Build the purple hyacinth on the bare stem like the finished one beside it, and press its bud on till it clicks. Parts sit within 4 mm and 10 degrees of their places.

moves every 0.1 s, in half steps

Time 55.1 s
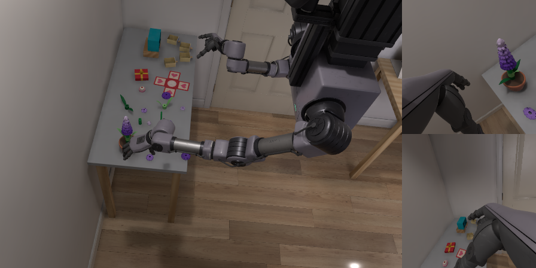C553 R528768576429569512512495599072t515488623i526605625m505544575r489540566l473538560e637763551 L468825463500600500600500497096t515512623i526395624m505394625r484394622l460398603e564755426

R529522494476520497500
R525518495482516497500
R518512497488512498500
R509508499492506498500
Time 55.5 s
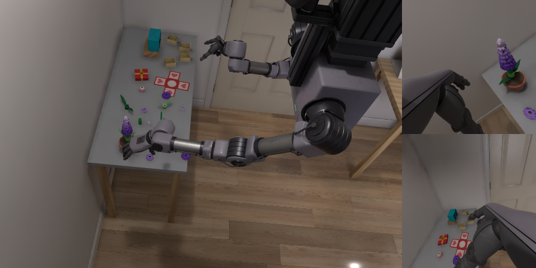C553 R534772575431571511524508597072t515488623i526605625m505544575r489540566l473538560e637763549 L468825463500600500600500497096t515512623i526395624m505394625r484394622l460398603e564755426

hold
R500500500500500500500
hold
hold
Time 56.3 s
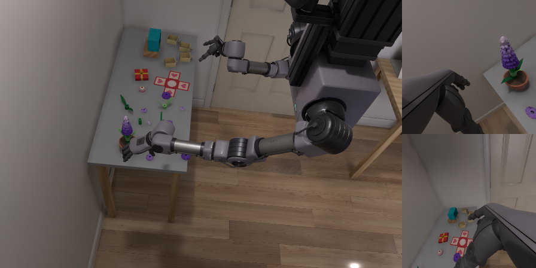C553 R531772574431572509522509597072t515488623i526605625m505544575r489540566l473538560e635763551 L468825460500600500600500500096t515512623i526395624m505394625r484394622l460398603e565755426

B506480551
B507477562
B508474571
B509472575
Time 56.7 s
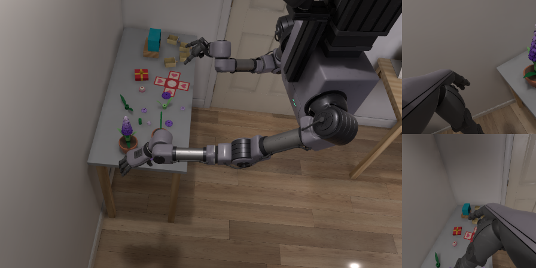C553 R510772565430572497505509599072t515488623i526605625m505544575r489540566l473538560e616763560 L467825442500600500599500516096t515512623i526395624m505394625r484394622l460398603e568755425

B509471577
B509472576
B508474571
B507477561
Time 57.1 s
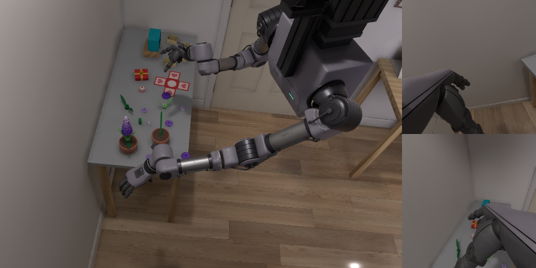C553 R485772550433572483484509598072t515488623i526605625m505544575r489540566l473538560e590763568 L470825421500600500593500537096t515512623i526395624m505394625r484394622l460398603e573755426

B505481550
B504486538
B502492521
hold
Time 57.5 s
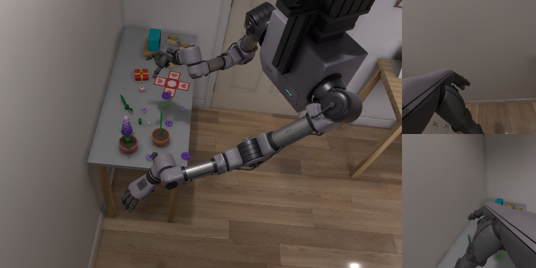C553 R474772540435572475473509596072t515488623i526605625m505544575r489540566l473538560e576763569 L473825410500600500588500548096t515512623i526395624m505394625r484394622l460398603e575755426

hold
hold
hold
hold
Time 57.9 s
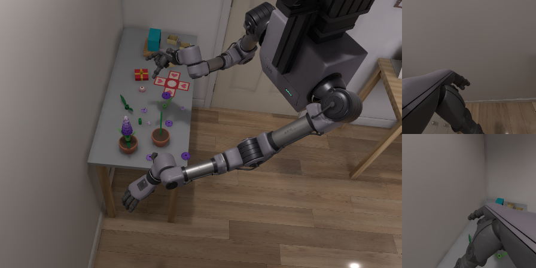C553 R474772540435572475473509596072t515488623i526605625m505544575r489540566l473538560e576763570 L473825410500600500588500548096t515512623i526395624m505394625r484394622l460398603e575755426

R500502500 L500502500
R500506500e500506500 L500508500e500506500
R500516500e500516500 L500516500e500516500
R500526500e500528500 L500526500e502528501
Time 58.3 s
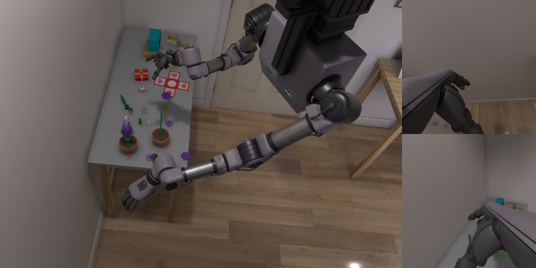C553 R474774540435572475473509596072t515488623i526605625m505544575r489540566l473538560e576764570 L473827410500600500588500548096t515512623i526395624m505394625r484394622l460398603e575757426

R500536500e500536500 L500534500e502538501
R500544500e500542500 L500544500e500542500
R500550500e504546499 L500552500e499542497
R500554500e508546496 L500556500e497542495
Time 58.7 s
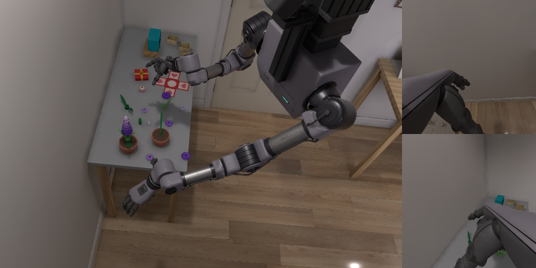C553 R474784540435572475473509596072t515488623i526605625m505544575r489540566l473538560e577773569 L473837410500600500588500548096t515512623i526395624m505394625r484394622l460398603e575765426

R500550500e505544497 L501548498e499542497
R500546500e502544501 L500544500e500544500
R500542500e499544502 L500542500e502544501
R500542500e500544500 L500544500e500544500
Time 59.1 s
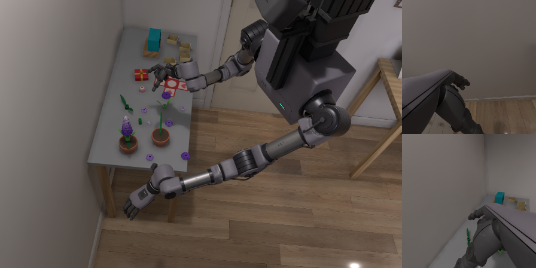C553 R474792540435572475473509596072t515488623i526605625m505544575r489540566l473538560e577782569 L473845410500600500588500548096t515512623i526395624m505394625r484394622l460398603e574773426

R500540500e499542502 L500540500e502544501
R500544500e500544500 L500544500e500544500
R500542500e500544500 L500542500e500544500
R500544500e500544500 L500544500e500542500
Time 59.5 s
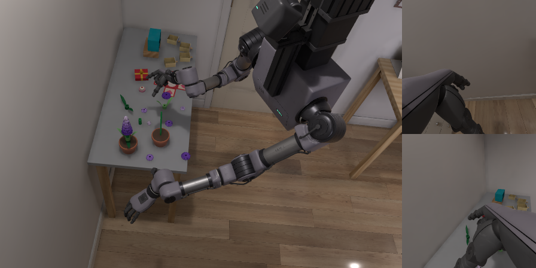C553 R474802540435572475473509596072t515488623i526605625m505544575r489540566l473538560e577791569 L473855410500600500588500548096t515512623i526395624m505394625r484394622l460398603e574782426

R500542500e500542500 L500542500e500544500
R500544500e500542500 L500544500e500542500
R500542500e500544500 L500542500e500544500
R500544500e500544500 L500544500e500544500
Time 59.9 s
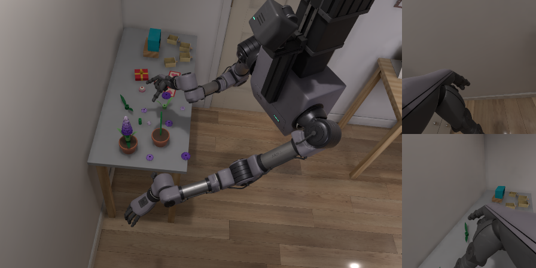C553 R474811540435572475473509596072t515488623i526605625m505544575r489540566l473538560e577800569 L473864410500600500588500548096t515512623i526395624m505394625r484394622l460398603e574791426

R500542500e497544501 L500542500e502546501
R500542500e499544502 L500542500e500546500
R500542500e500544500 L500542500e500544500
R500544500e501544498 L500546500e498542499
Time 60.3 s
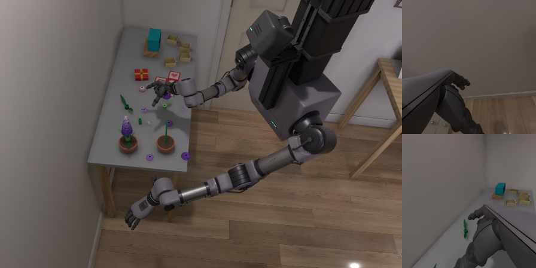C553 R474820540435572475473509596072t515488623i526605625m505544575r489540566l473538560e577809569 L473873410500600500588500548096t515512623i526395624m505394625r484394622l460398603e574800426

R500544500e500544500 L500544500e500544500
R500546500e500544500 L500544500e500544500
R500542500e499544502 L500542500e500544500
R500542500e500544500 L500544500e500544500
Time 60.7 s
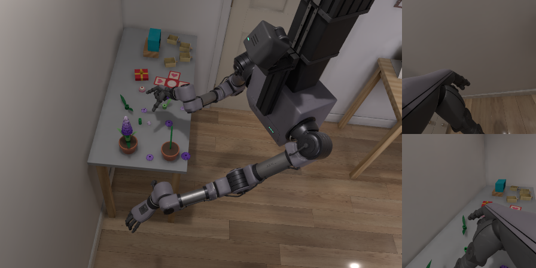C553 R474829540435572475473509596072t515488623i526605625m505544575r489540566l473538560e577818569 L473882410500600500588500548096t515512623i526395624m505394625r484394622l460398603e574809426

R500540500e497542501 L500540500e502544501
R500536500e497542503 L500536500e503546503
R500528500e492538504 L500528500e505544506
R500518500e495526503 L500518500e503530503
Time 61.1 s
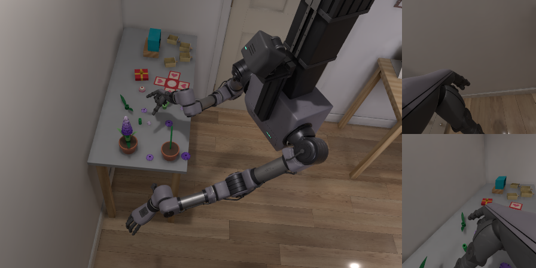C553 R474835540435572475473509596072t515488623i526605625m505544575r489540566l473538560e576826570 L474888410500600500588500547096t515512623i526395624m505394625r484394622l460398603e575818426

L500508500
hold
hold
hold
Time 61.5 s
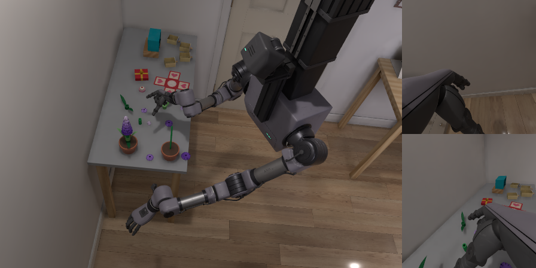C553 R474836540435572475473509596072t515488623i526605625m505544575r489540566l473538560e576828570 L473889410500600500588500548096t515512623i526395624m505394625r484394622l460398603e575820426

R488498513t500501500i500499500
R470496530501500496500t500504501i500495501
R452500554502500492500t500508501i499492501
R442510572504502489500t500510501i499491501
